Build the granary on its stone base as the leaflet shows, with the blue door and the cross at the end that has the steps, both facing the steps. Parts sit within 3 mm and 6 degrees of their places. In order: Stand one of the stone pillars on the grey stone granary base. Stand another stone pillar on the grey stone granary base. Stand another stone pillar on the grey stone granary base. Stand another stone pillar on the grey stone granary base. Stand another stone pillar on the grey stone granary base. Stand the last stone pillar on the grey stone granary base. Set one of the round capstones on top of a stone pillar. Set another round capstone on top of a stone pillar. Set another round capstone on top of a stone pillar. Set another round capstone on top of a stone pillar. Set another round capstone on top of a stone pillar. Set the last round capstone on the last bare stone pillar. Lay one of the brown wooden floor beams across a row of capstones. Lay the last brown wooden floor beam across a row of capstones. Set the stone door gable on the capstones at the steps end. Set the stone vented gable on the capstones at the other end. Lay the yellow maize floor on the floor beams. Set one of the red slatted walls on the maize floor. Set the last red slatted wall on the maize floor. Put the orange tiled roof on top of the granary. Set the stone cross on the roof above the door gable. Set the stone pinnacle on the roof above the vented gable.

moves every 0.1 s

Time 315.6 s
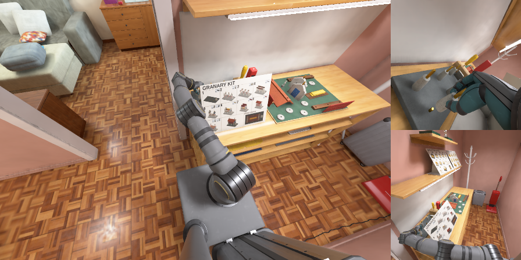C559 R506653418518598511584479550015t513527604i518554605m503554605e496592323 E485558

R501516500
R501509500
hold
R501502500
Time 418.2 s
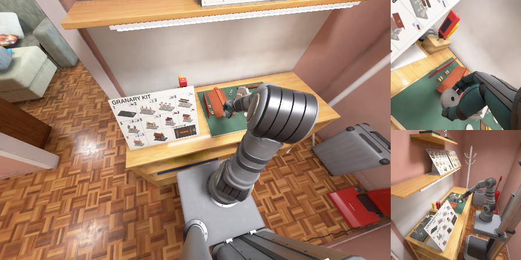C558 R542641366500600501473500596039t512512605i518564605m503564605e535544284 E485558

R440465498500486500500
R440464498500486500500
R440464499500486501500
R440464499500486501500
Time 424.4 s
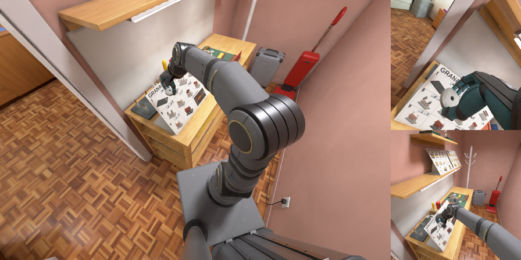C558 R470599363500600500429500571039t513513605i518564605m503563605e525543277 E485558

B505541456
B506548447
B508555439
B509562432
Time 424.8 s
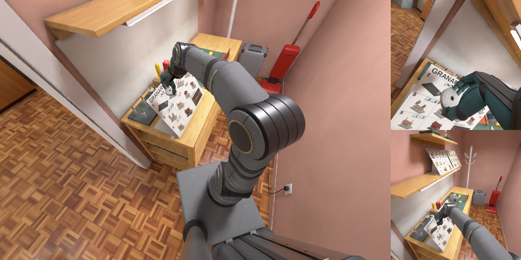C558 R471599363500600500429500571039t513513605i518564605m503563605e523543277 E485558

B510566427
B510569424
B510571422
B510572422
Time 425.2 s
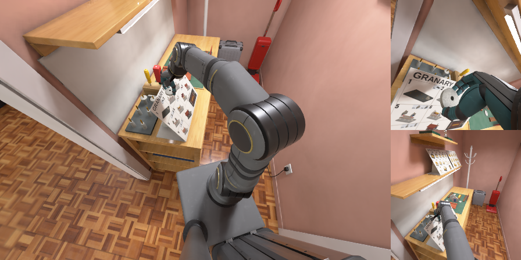C558 R471599363500600500429500571039t513513605i518564605m503563605e526543278 E485558

B511570423
B510567426
B509563430
B508559436
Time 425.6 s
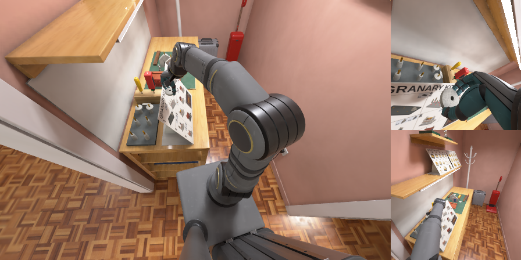C558 R471599363500600500429500571039t513513605i518564605m503563605e527543278 E485558

B507552443
B506544451
B504536460
B503527470
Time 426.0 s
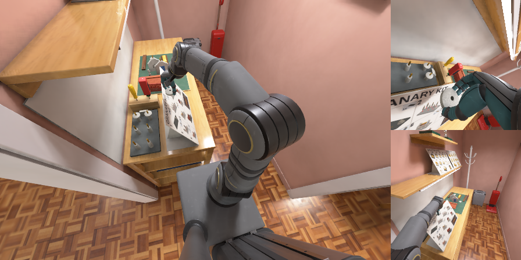C558 R471599364500600500429500571039t513513605i518564605m503563605e527543277 E485558

B502517481
hold
hold
hold
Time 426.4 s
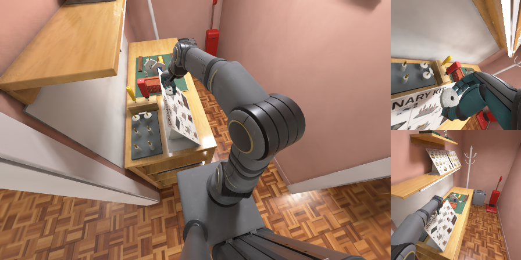C558 R471599364500600500429500571039t513513605i518564605m503563605e527543277 E485558

hold
hold
hold
hold
R488497497
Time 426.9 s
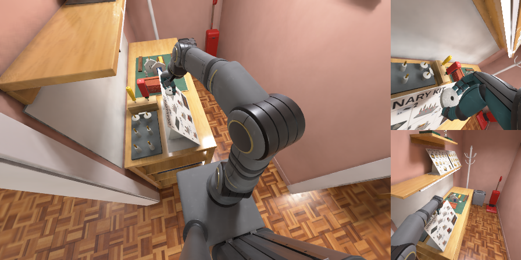C558 R471599363500600500429500571039t513513605i518564605m503563605e526543277 E485558

R474496492
R458498487
R448503484
R443511483
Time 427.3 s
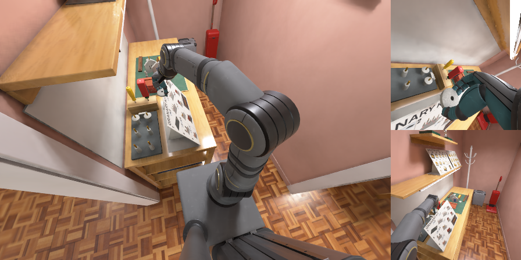C558 R460599360500600500429500571039t513513605i518564605m503563605e525544280 E485558

R442519482
R444528482
R447535484
R449540484
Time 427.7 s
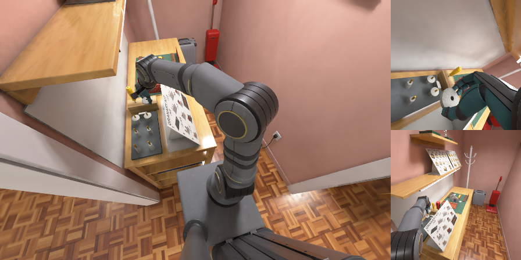C558 R444605355501600500429500571039t513513605i518564605m503563605e521546288 E485558

R451544485
R453546485
R455547486500501501500
R457549486
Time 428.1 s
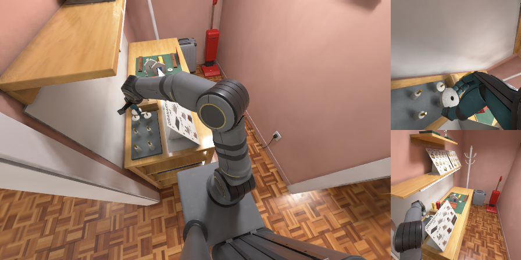C558 R427621350500600500429500571039t513513605i518564605m503563605e512551295 E485558

R461550487
R468549490
R476547493
R485540496
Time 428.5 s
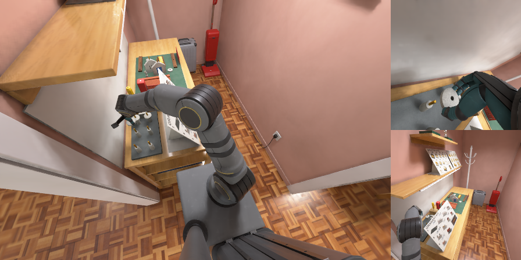C558 R416637346500600500430500571039t513513605i518564605m503563605e501557299 E485558

R491533498
R497524499
R499516500
R501509500
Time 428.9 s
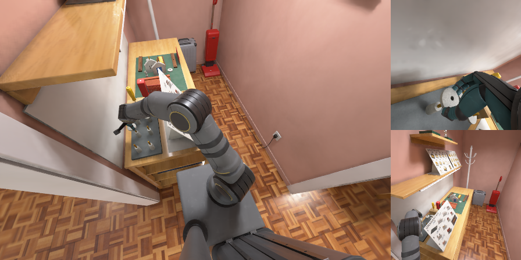C558 R413646345500600500430500571039t513513605i518564605m503563605e496561300 E485558

R501504500
R502502501
hold
R501500501
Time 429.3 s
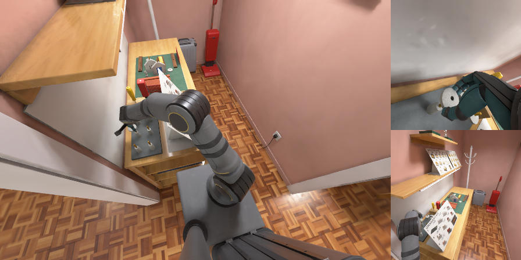C558 R413647345500600500430500571039t513513605i518564605m503563605e496561300 E485558

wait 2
R502500501501500500500
R504500501502500499500
R505500501503500499500
R504501501
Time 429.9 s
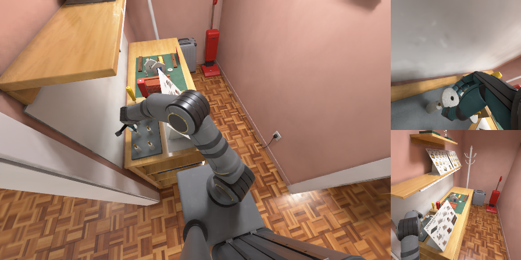C558 R414648345501600501430499571039t513513605i518564605m503563605e495561299 E485558

R503502501
R502503501
R501504500
R501504500
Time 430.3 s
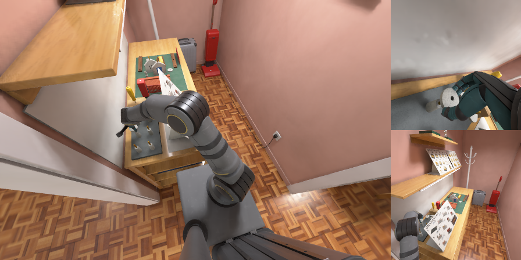C558 R414649346501600503430499571039t513513605i518564605m503563605e495561298 E485558

R501504500
R501505501
R501506501
R501506501
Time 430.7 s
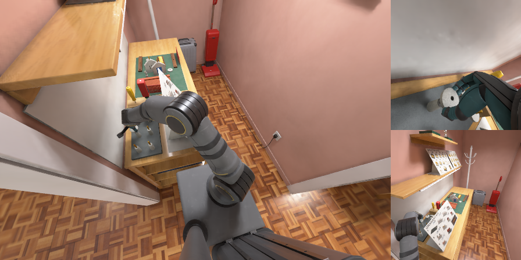C558 R414650346501600503430499571039t513513605i518564605m503563605e494562299 E485558

R501506500
R501506500
R501506500
R501506501
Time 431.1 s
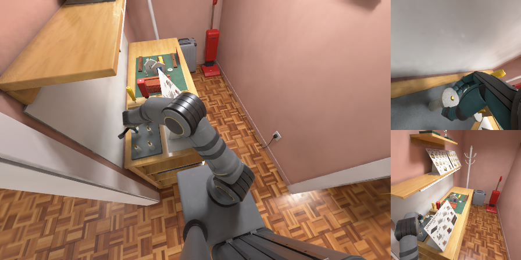C558 R414653346501600503430499571039t513513605i518564605m503563605e493562298 E485558

R501506501
R501506500
R501506500
R501507500
